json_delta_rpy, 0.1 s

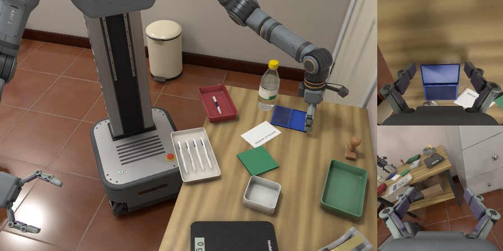R 570 -316 716, 56 78 -28, 68 -62 -40, 106. L 480 526 642, 10 11 -99, 74 -67 0, 106. Camera 1108 -155 1435, -67 25 -70, 36 93 -1

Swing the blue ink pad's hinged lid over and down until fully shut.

{"left": {"position": {"x": 0.9, "y": 1.7, "z": 6.6}, "rotation": {"roll": -0.2, "pitch": 0.0, "yaw": 0.0}}}
